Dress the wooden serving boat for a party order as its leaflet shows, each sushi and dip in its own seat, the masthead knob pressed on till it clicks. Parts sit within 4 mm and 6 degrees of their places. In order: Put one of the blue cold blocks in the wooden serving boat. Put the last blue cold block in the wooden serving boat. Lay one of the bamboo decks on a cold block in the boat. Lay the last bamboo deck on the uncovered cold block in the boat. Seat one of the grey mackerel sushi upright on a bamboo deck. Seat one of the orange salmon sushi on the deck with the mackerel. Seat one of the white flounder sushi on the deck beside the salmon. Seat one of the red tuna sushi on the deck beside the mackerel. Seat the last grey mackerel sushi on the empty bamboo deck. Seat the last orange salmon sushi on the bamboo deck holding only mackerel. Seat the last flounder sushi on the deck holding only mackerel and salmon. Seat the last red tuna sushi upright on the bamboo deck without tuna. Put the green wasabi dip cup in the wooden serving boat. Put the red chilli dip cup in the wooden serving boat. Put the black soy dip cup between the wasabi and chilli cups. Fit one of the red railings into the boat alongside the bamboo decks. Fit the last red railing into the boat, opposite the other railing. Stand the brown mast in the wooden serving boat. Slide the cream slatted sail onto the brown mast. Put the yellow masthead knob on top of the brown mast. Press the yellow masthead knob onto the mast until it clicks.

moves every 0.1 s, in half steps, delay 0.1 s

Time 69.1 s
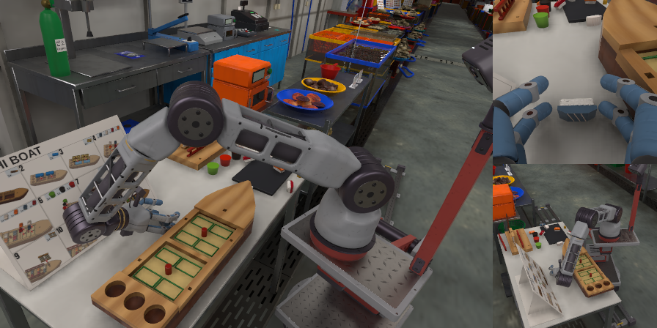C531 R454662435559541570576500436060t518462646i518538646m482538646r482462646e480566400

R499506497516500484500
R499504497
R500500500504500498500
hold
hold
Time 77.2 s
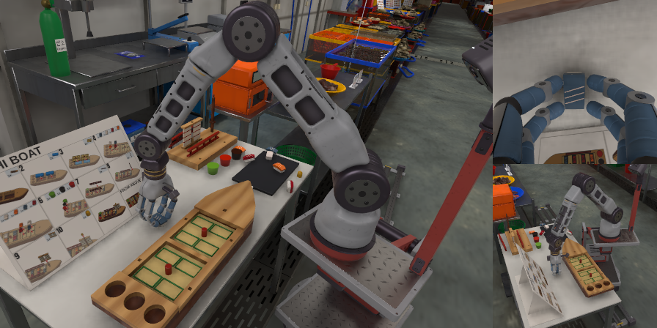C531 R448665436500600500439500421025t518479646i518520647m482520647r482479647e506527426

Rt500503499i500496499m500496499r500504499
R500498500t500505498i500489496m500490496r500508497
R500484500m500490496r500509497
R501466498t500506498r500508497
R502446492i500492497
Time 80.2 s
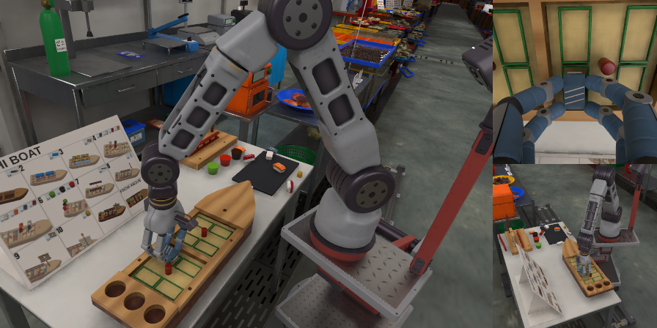C531 R464652392501600502453502412023t518480646i518519646m482519646r482480646e522514401

Rt500499500i500501500m500501500r500499500
Rt500498500i500502500m500502500r500498500
Rm500501500
Rm500502500r500499500
R500496500i500501500
R500484500i500501500
R502466504m500501500
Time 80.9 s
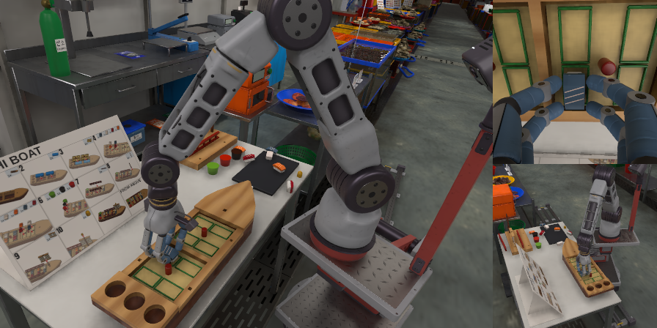C531 R464651392501600502453502412028t518478646i518522646m482522646r482478646e521514401

R510448518500502500500
R523440535500504500500t500498500i500502500m500502500r500498500
R539456559500506500500t500495500i500505500m500505500r500496500
R554478577500506500500t500496500r500496500
R560490587500506500500
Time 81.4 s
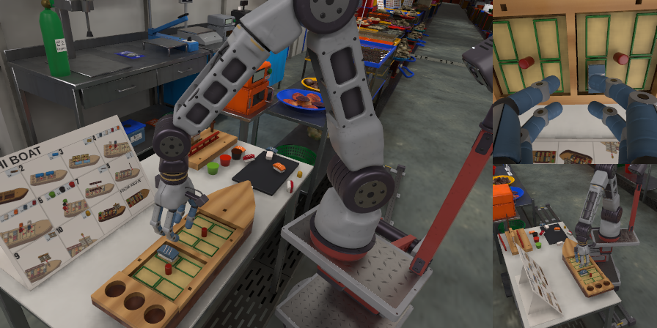C531 R471639401500600502450502413035t518474646i518525646m482525646r482475646e533508406

R561492588500508500500
R563494589501508498500
R561494588501508498500
R561496588500506500500
R560496590500506500500
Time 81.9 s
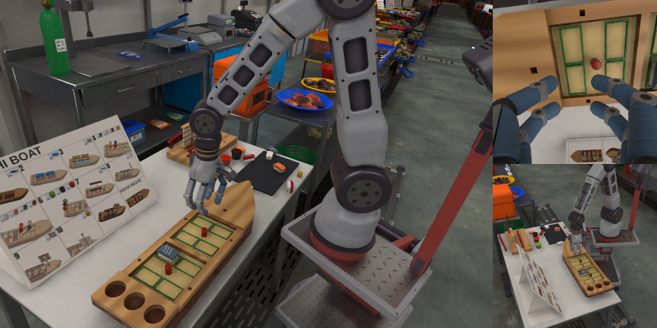C531 R485638423501600501445501417038t518473646i518527646m482527646r482473646e545502416

R560496590501508498500
R561496588501508498500
R561498588503508499500
R559500589502508501500
R559500589500506500500
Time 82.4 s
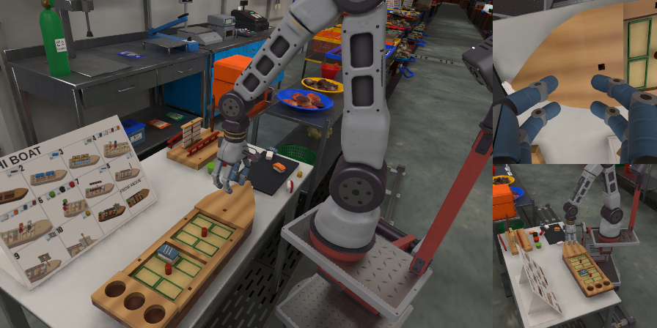C531 R503637450500600500439500421038t518473646i518527646m482527646r482473646e555500423

R560500590501506498500
R560502590501508498500
R560502590503508499500
R560502590503508499500
R560504590501508498500
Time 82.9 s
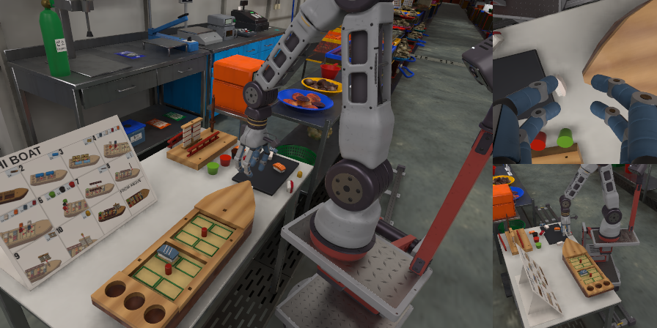C531 R517637472500600500434500425038t518473646i518527646m482527646r482473646e560500431

R559506592501508498500
R559506592501506498500
R559506592501506498500
R559508592501508498500
R559510592501508498500
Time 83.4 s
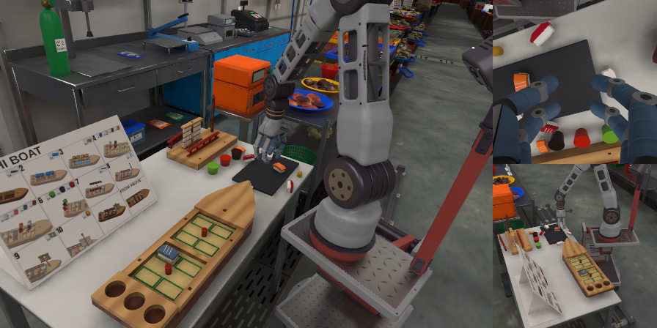C531 R535639498500600500429500430038t518473646i518527646m482527646r482473646e562503443

R558510591501508498500
R554514581501506498500
R545518569502506501500
R528526543
R512530519
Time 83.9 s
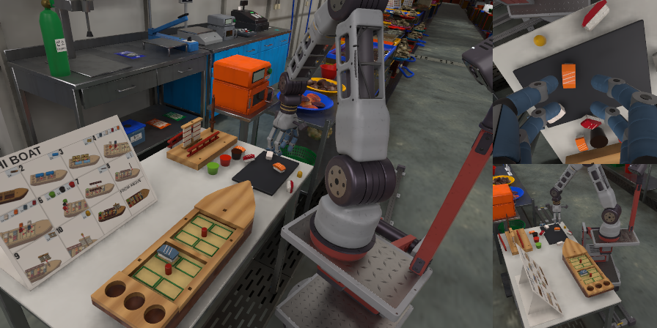C531 R549642519499600499424499435038t518473646i518527646m482527646r482473646e566508458

R503522507501500498500
hold
hold
hold
R499512497
R499526497
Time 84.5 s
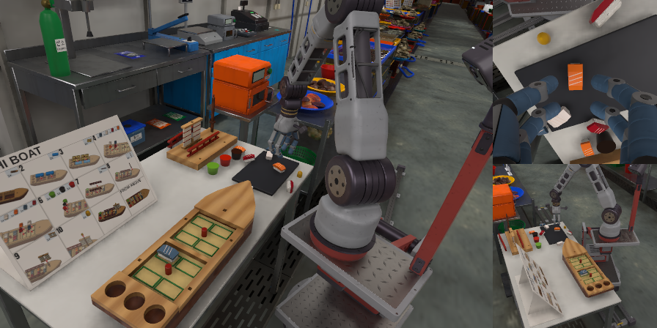C531 R549646521500600500424500435038t518473646i518527646m482527646r482473646e565510463

R499540497
R501548498
R501548498
R501540498t500501500i500499500m500499500r500501500
R501530498t500505500i500495500m500495500r500505500
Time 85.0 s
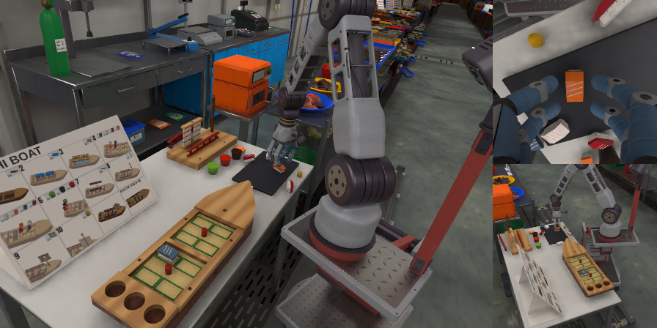C531 R549656520500600500424500435038t518473646i518527646m482527646r482473646e563515470

R500524500t500508500i500492500m500492500r500508500
R500514500t500505500i500494500m500494500r500505500
Rt500505500i500496500m500496500r500505500
Ri500496500m500496500r500504500
Rt500503499i500496499m500496499r500504499
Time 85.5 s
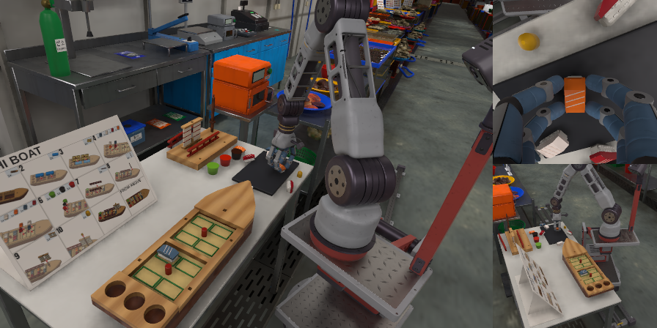C531 R550662520500600500424500435023t518481647i518520646m482520646r482480647e562518473

R500498500t500506498i500491497m500491497r500509497
R500484500i500491497
R498466499
R493438489t500505498
R485420475501498498500
R473426451501496498500
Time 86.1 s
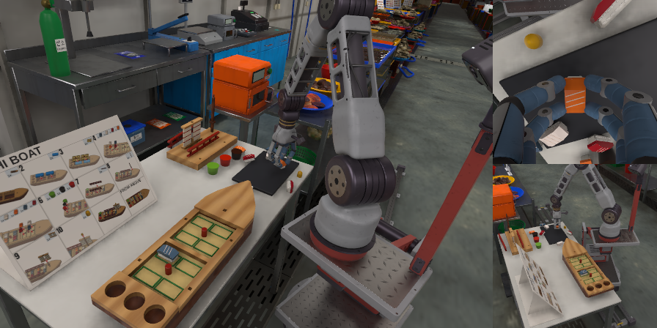C531 R549657520500600500424500435021t518482646i518519646m482519646r482482646e564514468

R462444431500496500500
R455462415499494502500
R452472408499494502500
R451480407498494499500
R452482408498494499500
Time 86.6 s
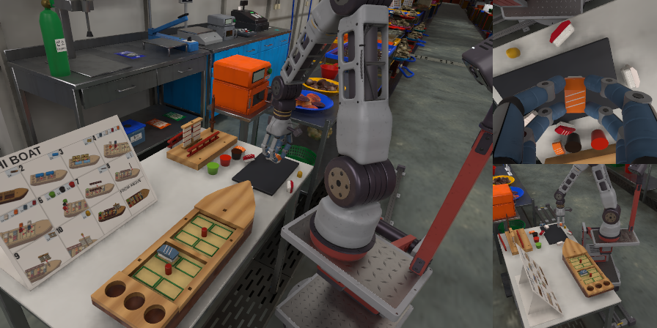C531 R539640500500600501427501431021t518482646i518519646m482519646r482482646e564503446

R452482408499494502500
R451482407499494502500
R449486406497492501500
R449488406497492501500
R451490407499494502500
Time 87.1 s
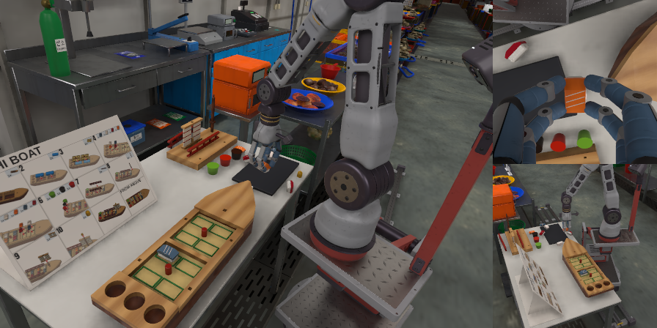C531 R528636478501600501431501428021t518482646i518519646m482519646r482482646e565499429

R450490409500494500500
R449492406497494501500
R447494405497494501500
R449496406497494501500
R448498408497494501500
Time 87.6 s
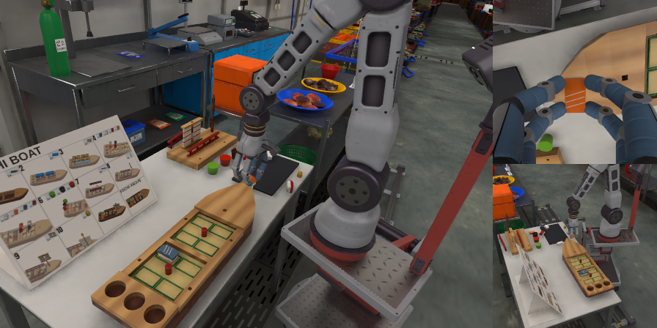C531 R513633450501600501436502423021t518482646i518519646m482519646r482482646e566498420

R448498408499494502500
R447500405499492502500
R447502405497492501500
R446504407497494501500
R446504407497494501500
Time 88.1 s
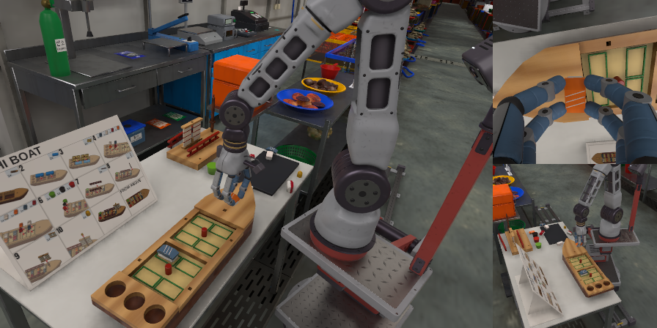C531 R500633424501600501441502419021t518482646i518519646m482519646r482482646e561498415

R447506405497494501500
R447508405497494501500
R447510405497494501500
R446512407499494502500
R446514407499494502500
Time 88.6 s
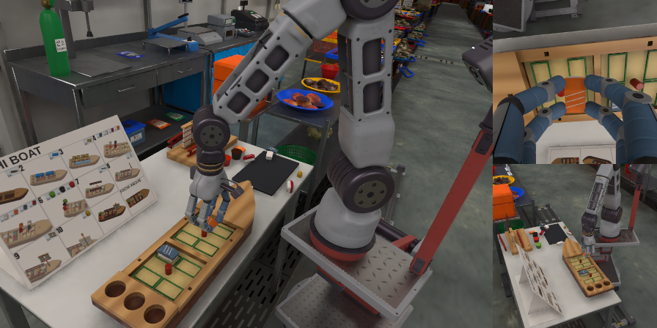C531 R487634399501600501446501416021t518482646i518519646m482519646r482482646e549501408

R446514407497494501500
R448516408497494501500
R454520414499494502500
R460524427500494500500
R474530454
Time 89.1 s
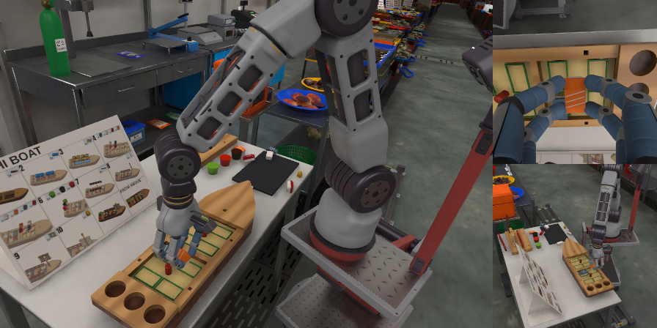C531 R474638374500600501450501413021t518482646i518519646m482519646r482482646e536507396

R489532479497498501500
R499520495
hold
hold
hold
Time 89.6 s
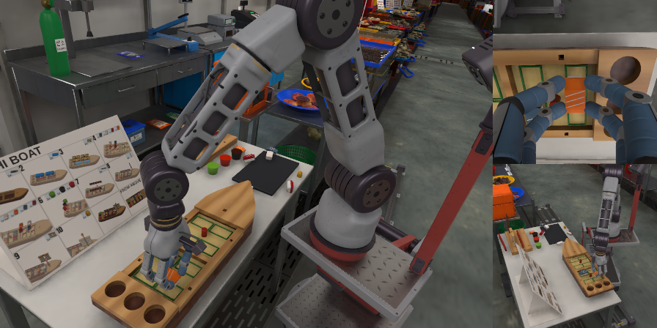C531 R471644368500600500452500412021t518482646i518519646m482519646r482482646e529511392

R499506502497500501500
R499512502
R499522502
R500528500t500504499i500494498m500494498r500506498
R500530500t500501499i500498499m500498499r500502499
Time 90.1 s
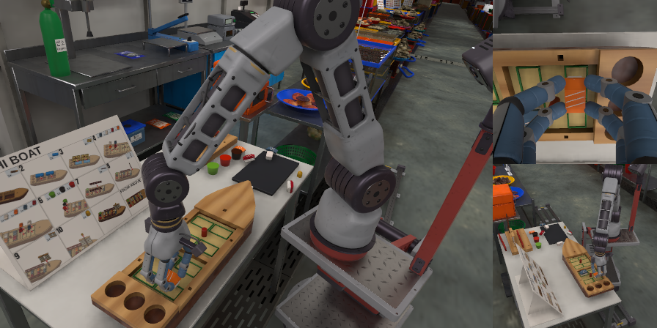C531 R471647368500600499452499412021t518482646i518519646m482519646r482482646e528512392

R502524501t500499500i500501500m500501500r500499500
R500512500
Rt500499500i500501500m500501500r500499500
R500500500t500499500i500501500m500501500r500499500
Rt500498500i500502500m500502500r500498500
hold
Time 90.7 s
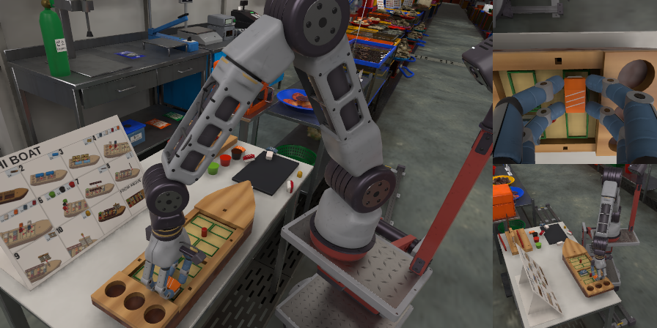C531 R471652368500600499452499412026t518480646i518521646m482521646r482479646e525514390

Rt500498500m500501500
R500498500r500499500
R500484500
R501468505r500499500
R511460528500506500500
R522458553500512500500t500498500i500502500m500502500r500497500
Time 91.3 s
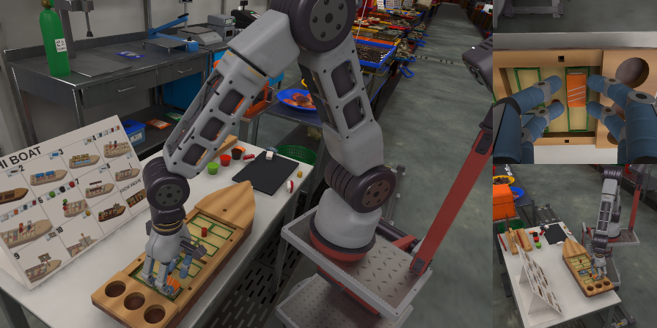C531 R471647369500600499452499412029t518478646i518522646m482522646r482478646e527513392

R534466576500516500500t500496500i500505500m500505500r500495500
R537474590500518500500t500496500i500504500
R540480596501520498500
R542482597501520498500
R542484597501520498500
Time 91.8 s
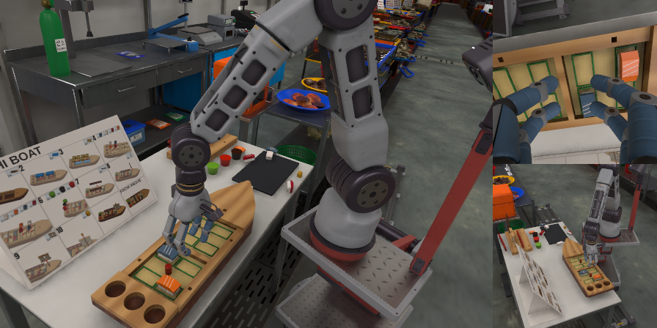C531 R480639391500600498438499421037t518473646i518526646m482527646r482473646e539505403

R542484597501522498500
R542486597503522499500
R542488597503520499500
R542490597502520501500
R541490599502520501500
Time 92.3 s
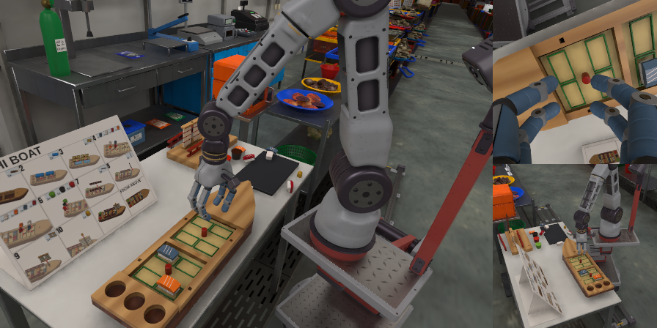C531 R490636415500600499426499433037t518473646i518527646m482527646r482473646e551501414

R541490599501520498500
R539492598501522498500
R541494599503522499500
R541496599503520499500
R541498599503520499500
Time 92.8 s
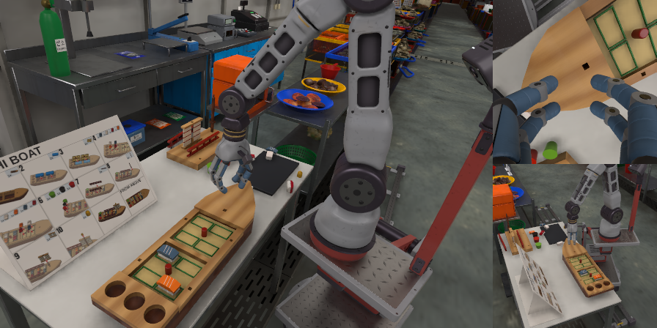C531 R502633445499600498413499450037t518473646i518527646m482527646r482473646e558499421

R541498599503522499500
R540498601503522499500
R538500600501520498500
R538502600501520498500
R540504601503520499500
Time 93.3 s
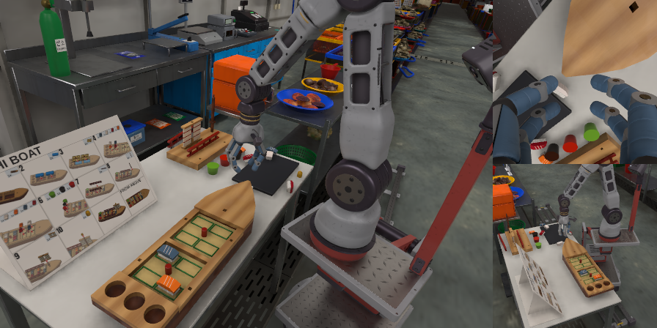C531 R512633471499600498405499468037t518473646i518527646m482527646r482473646e560500429

R540504601503520499500
R540506601503522499500
R539508603501522498500
R539510603501520498500
R540510601503520499500
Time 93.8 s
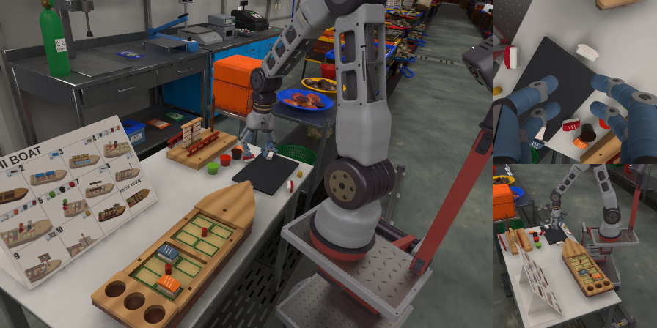C531 R523635498499600499401499487037t518473646i518527646m482527646r482473646e559503442

R541510599503520499500
R541512599501520498500
R541514599501522498500
R541516599503522499500
R539518598503520499500
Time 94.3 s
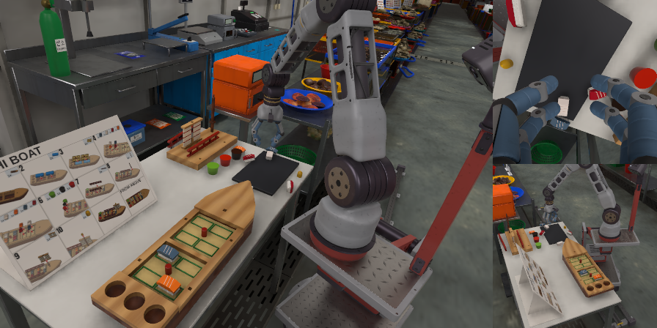C531 R534638525499600499400499507037t518473646i518527646m482527646r482473646e560510459

R536522592503518499500
R532526580503516499500
R521530550500512500500
R510532522
R503520507
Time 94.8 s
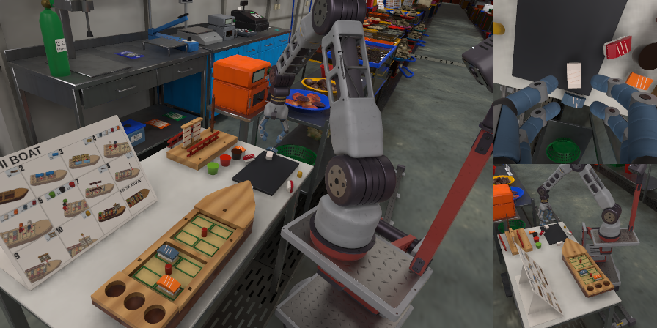C531 R541644545499600499402499520037t518473646i518527646m482527646r482473646e561519475

R502508501503500499500
R500500500
hold
hold
hold
R498512499
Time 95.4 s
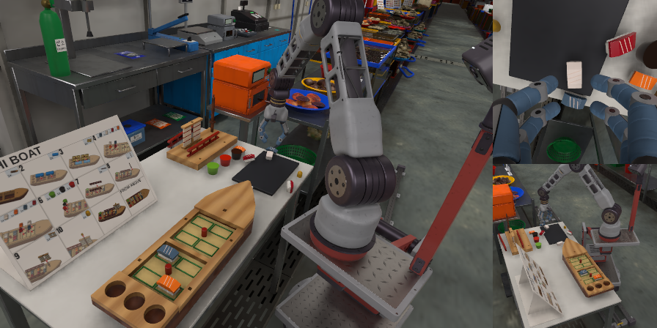C531 R541646545500600501402499521037t518473646i518527646m482527646r482473646e561520477

R499524497
R499540497
R500548500500498500500
R500548500
R500538500t500501500i500499500m500499500r500501500
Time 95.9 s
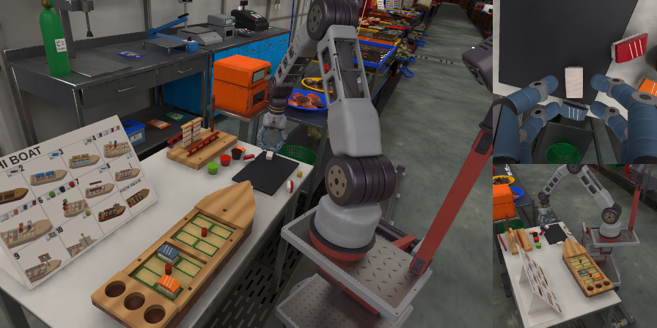C531 R541655545500600500402500520037t518473646i518527646m482527646r482473646e560524481

R500530500t500505500i500495500m500495500r500505500
R500524500t500508500i500492500m500492500r500508500
R500514500t500505500i500495500m500496500r500505500
Rt500505500i500495500m500496500r500505500
Ri500496500m500496500r500504500
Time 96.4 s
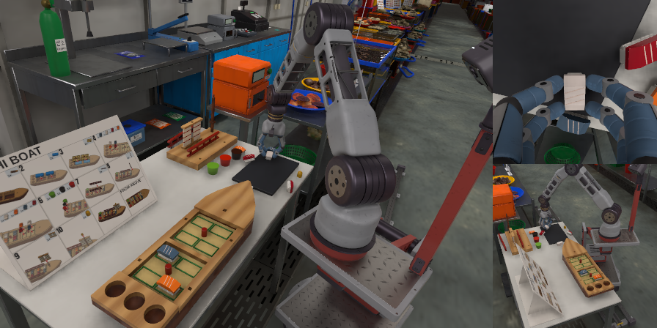C531 R541662545500600500402500520025t518480646i518520646m482521646r482479646e559528485

Rt500503499i500495499m500496499r500504499
R500498500t500506498i500490497m500491497r500509497
R500484500
R498466496t500506498
R489444479500496500500i500491497
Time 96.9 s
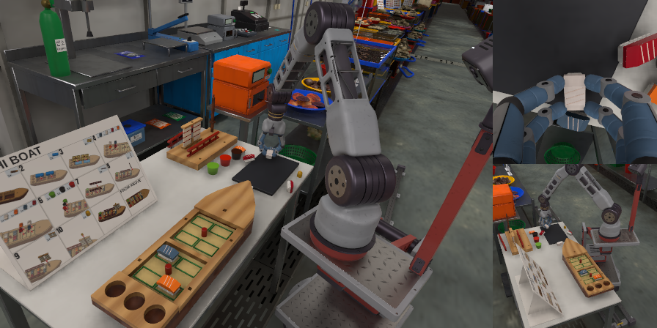C531 R541659545500600501402499520021t518482646i518519647m482519646r482482646e559527484

R478434459498490499500
R467444434498486499500
R457464416500482500500
R451474407500480500500
R452476406498480499500
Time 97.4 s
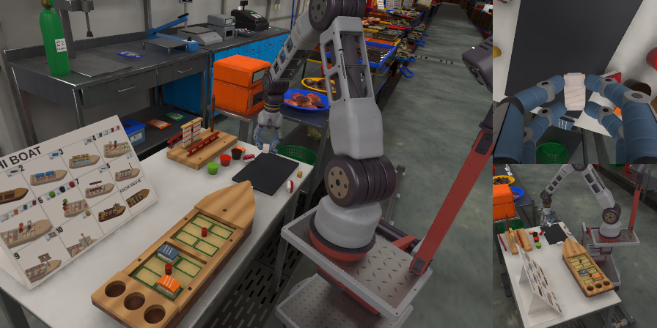C531 R533646529500600501400500508021t518482646i518518647m482519646r482482646e558516469

R452478406498480499500
R452478406499480502500
R451480407499478502500
R452482406498478499500
R450484405498480499500
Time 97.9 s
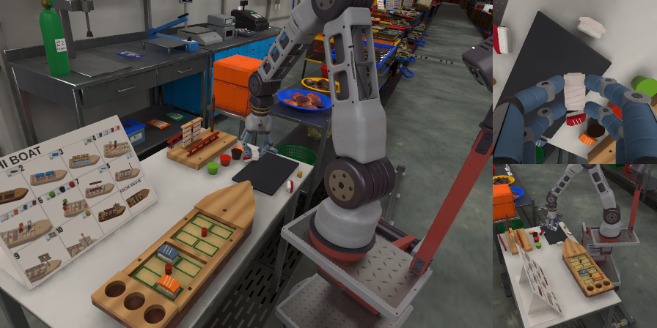C531 R520640504500600501401500489021t518482646i518518647m482519646r482482646e555507452

R452484406499480502500
R451486407499480502500
R451488407497480501500
R450488405497478501500
R450488405499478502500
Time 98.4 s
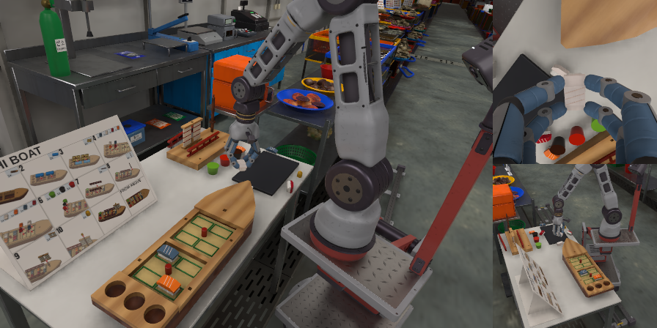C531 R508637478500600501404500470021t518482646i518518647m482519646r482482646e554503437

R450492405500480500500
R451492407498480499500
R449494406497478501500
R449494406497478501500
R450496405497480501500
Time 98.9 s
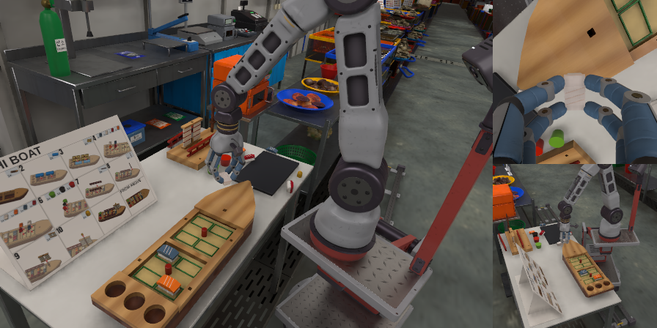C531 R495634452500600501412501452021t518482646i518518647m482519646r482482646e552501426

R450498405497480501500
R449500406499480502500
R447500405499480502500
R447502405497478501500
R447504405497478501500
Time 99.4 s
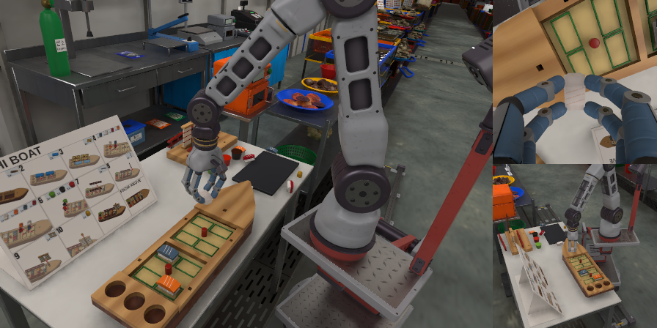C531 R482634426500600501423501436021t518482646i518518647m482519646r482482646e547502418

R447506405498480499500
R448506404498480499500
R448508404499478502500
R449508406499478502500
R449510406497480501500
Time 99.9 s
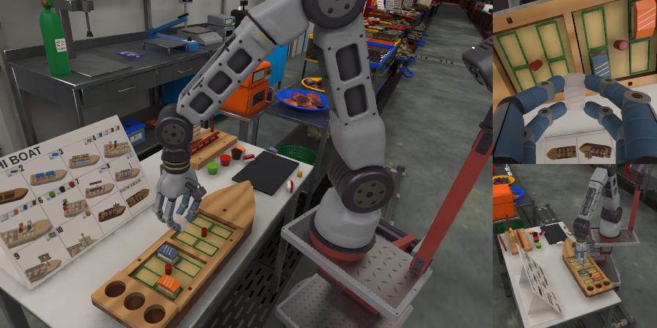C531 R469635400500600501437501422021t518482646i518518647m482519646r482482646e536506408

R451512407497480501500
R455516412499480502500
R459520424500484500500
R473526451498490499500
R488530477
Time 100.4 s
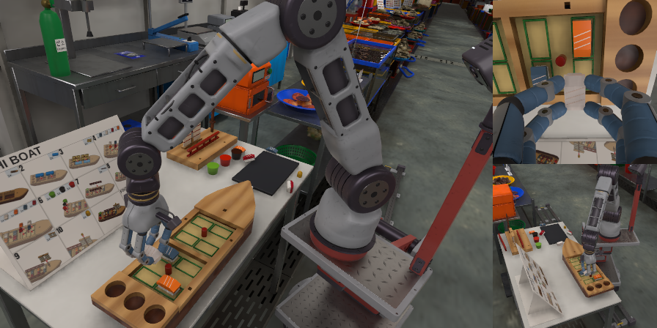C531 R457640377501600501451501413021t518482646i518518647m482519646r482482646e525513397

R497520493499498502500
hold
hold
R499510502497500501500
R500520504496500502500
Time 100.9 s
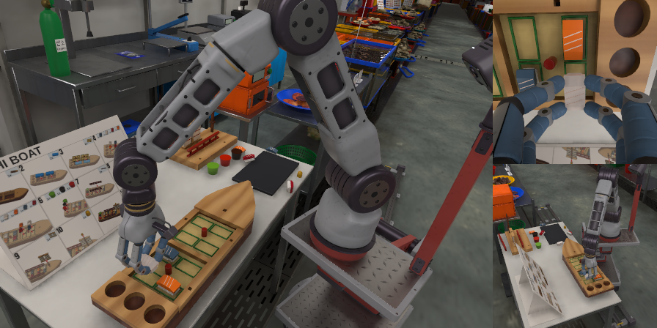C531 R456643376500600500452500412021t518482646i518518647m482519646r482482646e522515395

R500528504
R502530501t500504498i500493497m500495498r500506498
R500530500t500501499i500498499m500498499r500502499
R500524500t500499500i500501500m500501500r500499500
R500514500
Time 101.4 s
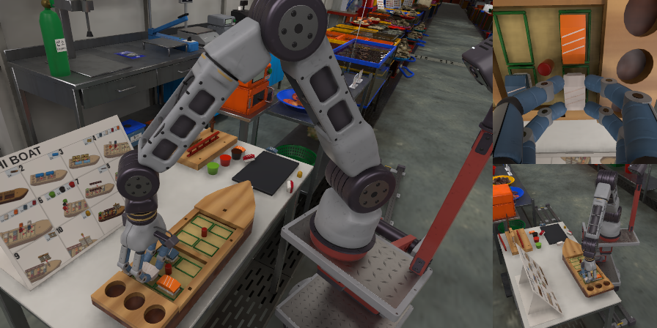C531 R456651376499600499452498412022t518481646i518519646m482519646r482481646e518518395

Rt500499500i500501500m500501500r500499500
Rt500499500i500501500m500501500r500499500
Rt500498500i500502500m500502500r500498500
hold
Ri500502500
R500498500t500499500r500499500
R499484502
R501468505
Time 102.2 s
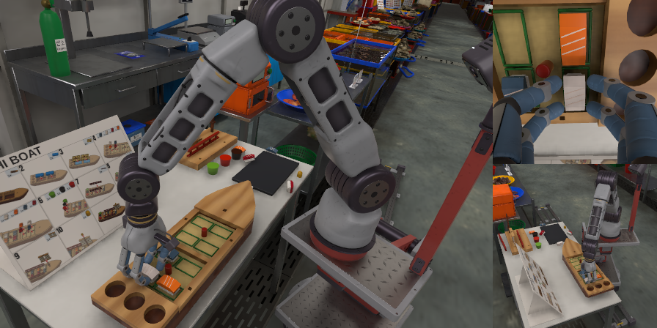C531 R456652376499600499452498412029t518478646i518522647m482522646r482478646e517518394

R508452521499498497500m500501500
R516446543499496497500t500498500i500502500m500503500r500498500
R528462570498494496500t500496500i500504500m500505500r500495500
R535486589497492493500r500496500
R537500597497490493500
